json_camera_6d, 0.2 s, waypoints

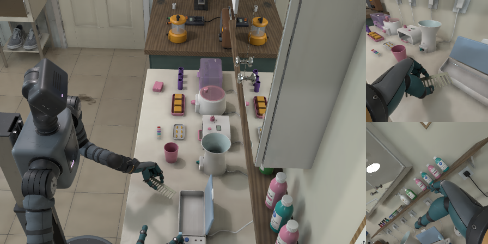R -61 321 1125, 44 -61 65, 88 14 -46, 96, tips 15 -12 123, 21 106 124, 4 106 125, -13 107 122, -28 104 102. L -103 257 1650, 48 83 28, -59 54 -60, 17, tips 15 -24 124, 15 -67 125, 6 -45 63, -10 -42 56, -22 -42 51. Camera 1396, 2 -74 -68
{"right": {"position": [-0.061, 0.321, 1.125], "rotation": [-0.191, -0.777, -0.600, 0.876, 0.141, -0.462], "gripper": 0.096, "thumb": [0.015, -0.012, 0.123], "index": [0.021, 0.106, 0.124], "middle": [0.004, 0.106, 0.125], "ring": [-0.013, 0.107, 0.122], "little": [-0.028, 0.104, 0.102]}, "left": {"position": [-0.103, 0.257, 1.650], "rotation": [0.651, -0.127, -0.749, -0.588, 0.540, -0.603], "gripper": 0.017, "thumb": [0.015, -0.024, 0.124], "index": [0.015, -0.067, 0.125], "middle": [0.006, -0.045, 0.063], "ring": [-0.010, -0.042, 0.056], "little": [-0.022, -0.042, 0.051]}}

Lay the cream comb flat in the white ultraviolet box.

{"right": {"position": [-0.061, 0.321, 1.126], "rotation": [-0.192, -0.777, -0.599, 0.876, 0.140, -0.462], "gripper": 0.096, "thumb": [0.015, -0.012, 0.123], "index": [0.021, 0.106, 0.124], "middle": [0.004, 0.106, 0.125], "ring": [-0.013, 0.107, 0.122], "little": [-0.028, 0.104, 0.102]}, "left": {"position": [-0.059, 0.281, 1.626], "rotation": [0.486, -0.020, -0.874, -0.799, 0.395, -0.453], "gripper": 0.001, "thumb": [0.016, -0.039, 0.121], "index": [0.017, -0.053, 0.121], "middle": [0.006, -0.044, 0.064], "ring": [-0.011, -0.043, 0.056], "little": [-0.021, -0.041, 0.052]}}
